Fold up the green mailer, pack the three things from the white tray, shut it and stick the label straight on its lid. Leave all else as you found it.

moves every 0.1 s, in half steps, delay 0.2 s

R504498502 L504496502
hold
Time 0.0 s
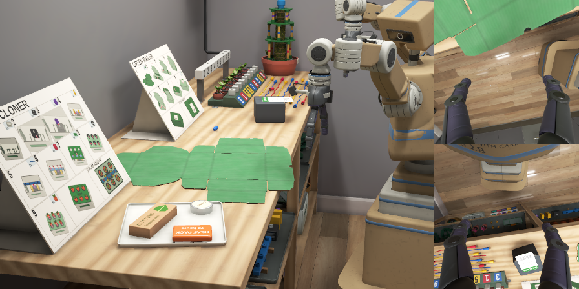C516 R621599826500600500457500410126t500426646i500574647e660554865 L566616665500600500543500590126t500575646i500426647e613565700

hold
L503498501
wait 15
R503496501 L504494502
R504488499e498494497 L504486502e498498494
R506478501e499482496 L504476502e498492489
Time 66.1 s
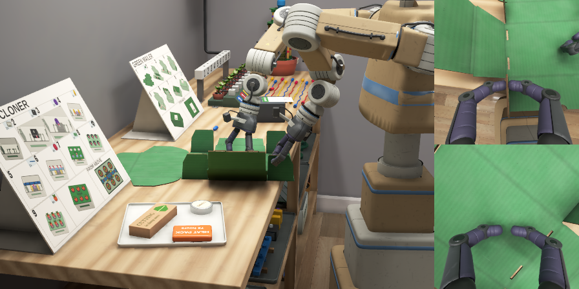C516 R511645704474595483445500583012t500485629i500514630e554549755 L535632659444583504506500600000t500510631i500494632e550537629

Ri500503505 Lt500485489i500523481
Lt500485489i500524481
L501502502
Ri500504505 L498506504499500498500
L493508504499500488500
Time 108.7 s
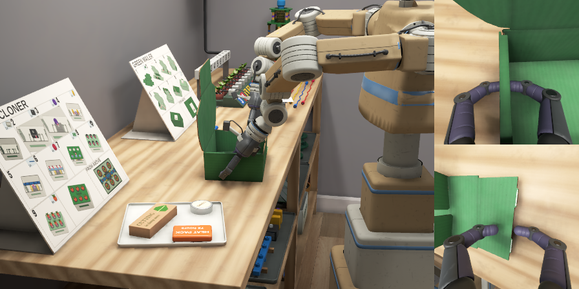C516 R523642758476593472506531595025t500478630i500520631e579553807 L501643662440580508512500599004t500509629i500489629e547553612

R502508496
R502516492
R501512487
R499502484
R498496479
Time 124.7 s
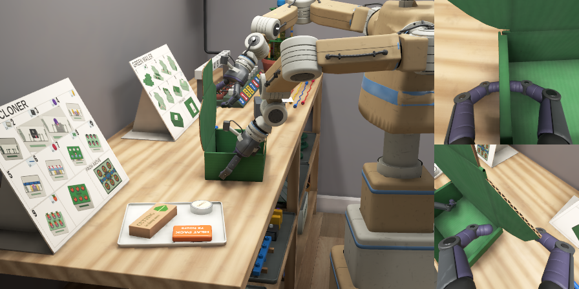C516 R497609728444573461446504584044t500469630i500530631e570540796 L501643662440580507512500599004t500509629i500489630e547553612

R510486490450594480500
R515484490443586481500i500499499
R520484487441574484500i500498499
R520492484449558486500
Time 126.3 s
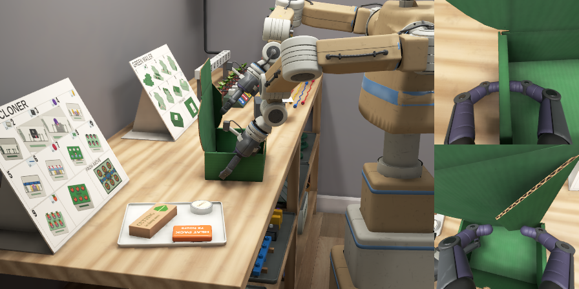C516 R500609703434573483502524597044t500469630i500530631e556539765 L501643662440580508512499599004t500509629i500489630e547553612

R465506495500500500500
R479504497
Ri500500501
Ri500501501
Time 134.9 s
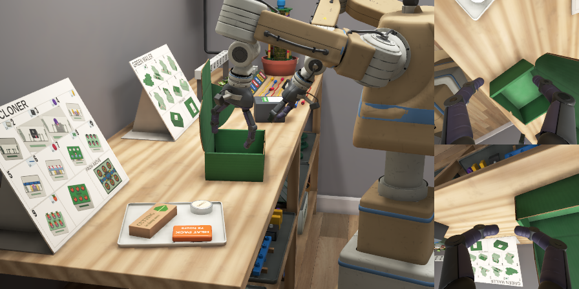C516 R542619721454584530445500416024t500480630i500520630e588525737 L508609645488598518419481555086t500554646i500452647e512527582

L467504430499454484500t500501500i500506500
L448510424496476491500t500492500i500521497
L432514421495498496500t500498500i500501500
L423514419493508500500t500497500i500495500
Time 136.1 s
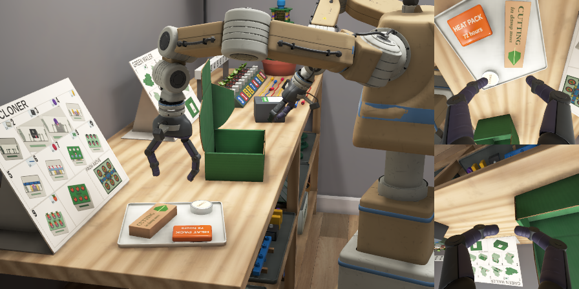C516 R542619721454584530445500416024t500480630i500520630e588525737 L470618596499600508405497530069t500543646i500458646e514533561

L488544489e489542520
L498530501
L503508501
hold
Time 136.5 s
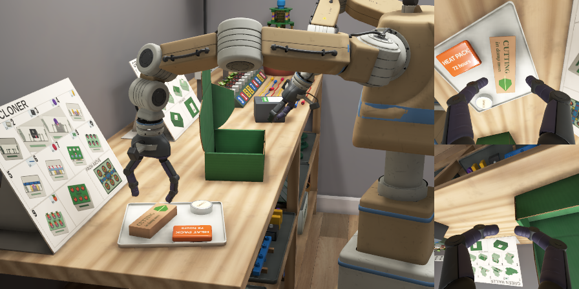C516 R542619721454584530445500416024t500480630i500520630e588525737 L461627587499600505407497536069t500543646i500458646e511539566

hold
hold
hold
L504496502
hold
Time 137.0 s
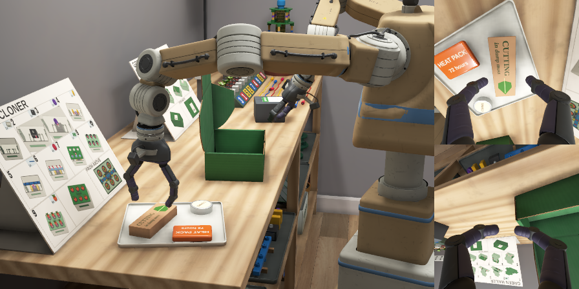C516 R542619721454584530445500416024t500480630i500520630e588525737 L461629587498600505407497536069t500543646i500458646e511541566

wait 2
L505510497t500498500i500503500
L505526494t500495500i500508500
L505534494500502500500t500499500i500502500
L505536497t500495499i500507499
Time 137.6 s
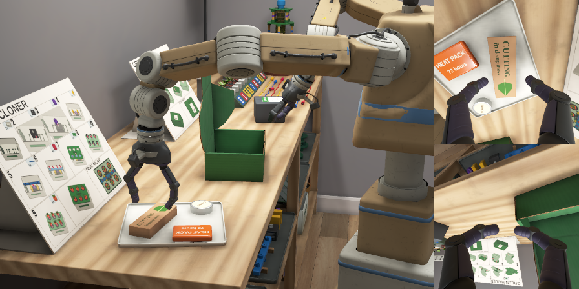C516 R542619721454584530445500416024t500480630i500520630e588525737 L461631586498600505407497536066t500542646i500459646e511541566

L504530499t500499500i500499500
L504520499t500495500i500505500
L504508499t500495500i500505500
Lt500495500i500505500
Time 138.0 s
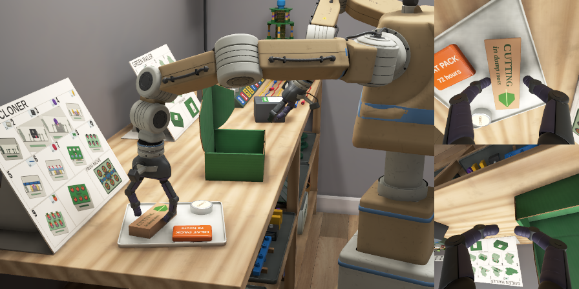C516 R542619721454584530445500416024t500480630i500520630e588525737 L461639586499600505407497537058t500538646i500464646e510546566

Lt500495500i500499500
Lt500499500i500501500
Lt500497499i500507499
L506494501t500496499i500511498
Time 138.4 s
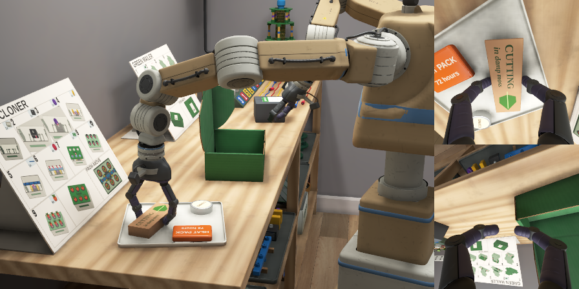C516 R542619721454584530445500416024t500480630i500520630e588525737 L461640586499600505407497537051t500533646i500466646e510547566

L504480502t500495499
L503462501t500494499
L506436501i500508499
L513416508
L532416529501496502500
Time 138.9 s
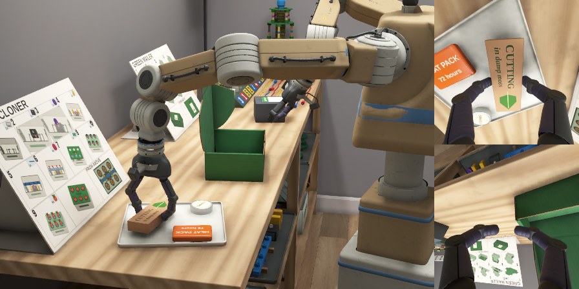C516 R542619721454584530445500416024t500480630i500520630e588525737 L461636586498600505407497537049t500533646i500468646e511545565

L556430554503490501500
L578456575506488498500
L591476588506486498500e505482497
L597486593508486497500e501482509
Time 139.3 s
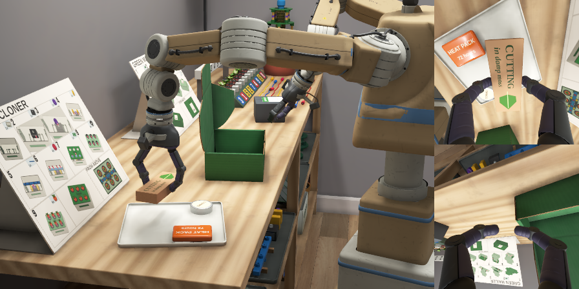C516 R542619721454584530445500416024t500480630i500520630e588525737 L467620592497600506406495533049t500533646i500468646e513536560

L598488595507486496500e495492521
L600488597508486497500e491496533
L600488597508486497500e489496544
L595488600508486497500e487492559
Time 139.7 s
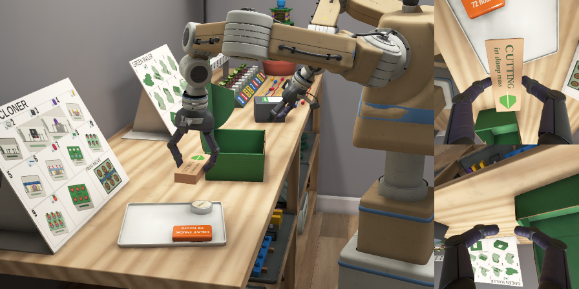C516 R542619721454584530445500416024t500480630i500520630e588525737 L486616612497599510403494523049t500533646i500468646e514533560

L584490602507486496500e488490578
L566494615505490497500e490494603
L542498622503496498500e498498618
L520500622
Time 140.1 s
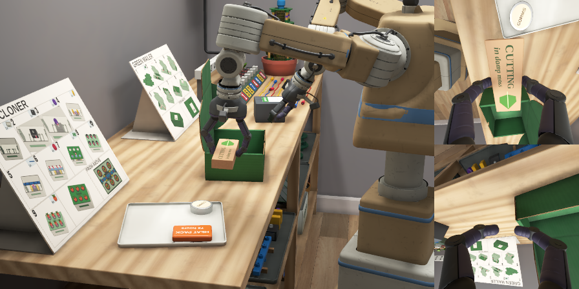C516 R542619721454584530445500416024t500480630i500520630e588525737 L505614634496599515401494512048t500533646i500468646e512530572

L509500624
L506500626
L506500619
L505500596
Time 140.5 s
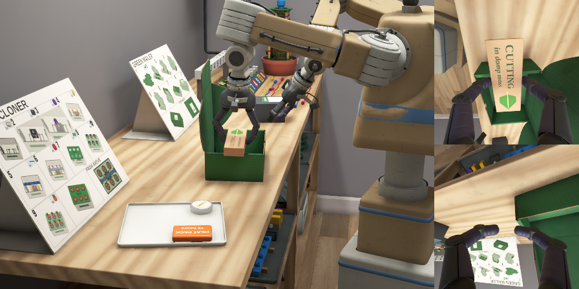C516 R542619721454584530445500416024t500480630i500520630e588525737 L511615661497599515401495510048t500533646i500468646e513530599

L503500568
L501498533
L501496509
hold
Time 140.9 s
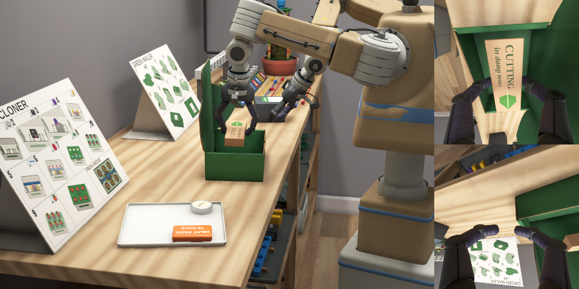C516 R542619721454584530445500416024t500480630i500520630e588525737 L511615682497599515401495510048t500533646i500468646e521532619

hold
hold
hold
L501498497
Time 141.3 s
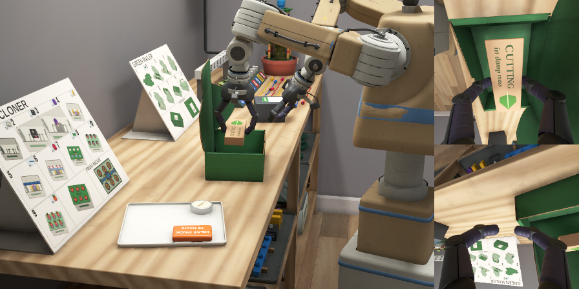C516 R542619721454584530445500416024t500480630i500520630e588525737 L511615684496599516401495510048t500533646i500468646e522532621

L499498496
hold
L502498496
hold
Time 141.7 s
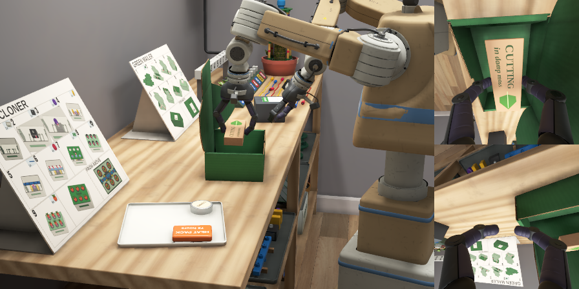C516 R542619721454584530445500416024t500480630i500520630e588525737 L511615683496599516401495510048t500533646i500468646e522533620

hold
L503520498
L503548498
L502570499
L502582499
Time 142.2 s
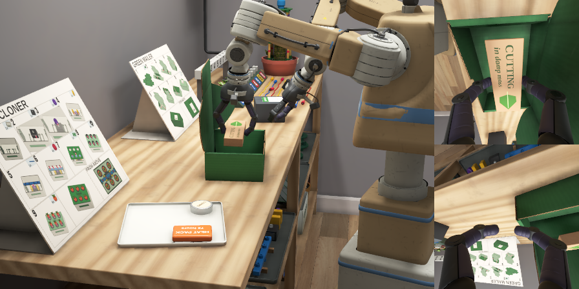C516 R542619721454584530445500416024t500480630i500520630e588525737 L511617683496599516401495510048t500533646i500468646e521534620

L503576498
L503558498
L501534497
L501518497t500496500i500506499
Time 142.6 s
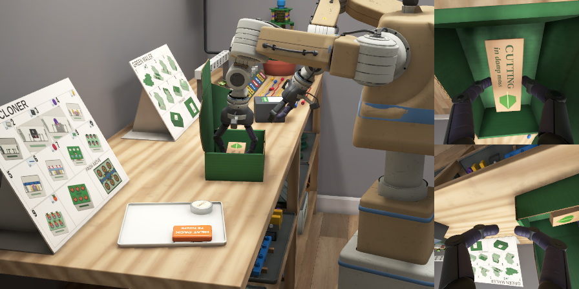C516 R542619721454584530445500416024t500480630i500520630e588525737 L511634683497599516401495511048t500533646i500468646e521545622

L502504499t500499500i500502500
Lt500501500i500499500
Lt500503500i500496500
Lt500505500i500494500
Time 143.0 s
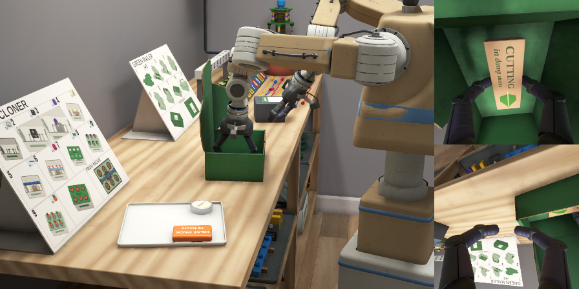C516 R542619721454584530445500416024t500480630i500520630e588525737 L511640683496599516401495510049t500534646i500468646e521548623

L503498498t500505500i500494500
Lt500503500i500496500
hold
L502490499
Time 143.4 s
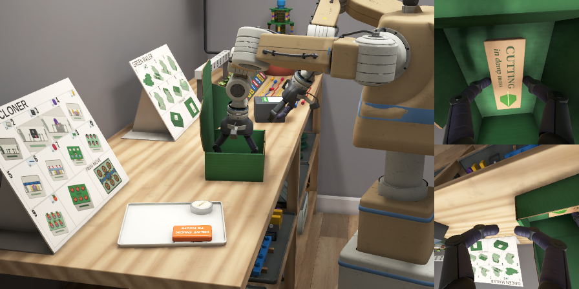C516 R542619721454584530445500416024t500480630i500520630e588525737 L511640683496599516401495511059t500538646i500463646e521549623

L502460499e501470502
L503426498
L503396493
L502384484t500506500i500494500
